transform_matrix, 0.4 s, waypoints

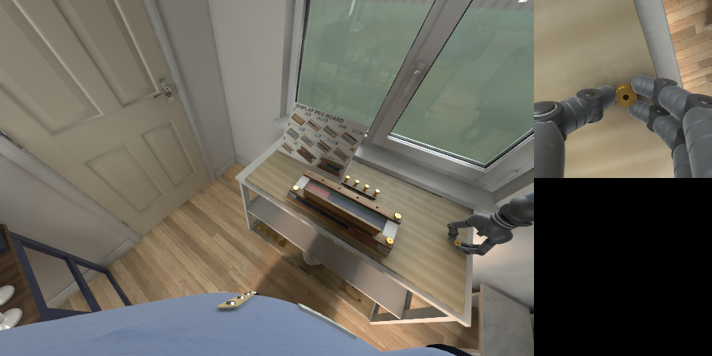R 581 -698 775, 0 0 -100, -76 -65 0, 14, tips 0 -19 176, 15 18 178, -15 18 178. Base. Camera 130 8 1515, 63 15 -76, 23 -97 -1
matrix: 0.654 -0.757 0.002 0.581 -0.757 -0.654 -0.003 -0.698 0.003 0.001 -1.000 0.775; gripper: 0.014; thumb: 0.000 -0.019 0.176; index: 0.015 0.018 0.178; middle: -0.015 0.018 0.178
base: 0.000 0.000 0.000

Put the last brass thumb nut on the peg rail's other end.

matrix: 0.686 -0.728 0.003 0.586 -0.728 -0.686 -0.003 -0.684 0.004 -0.001 -1.000 0.827; gripper: 0.000; thumb: 0.000 0.000 0.168; index: 0.015 0.006 0.173; middle: -0.015 0.002 0.172
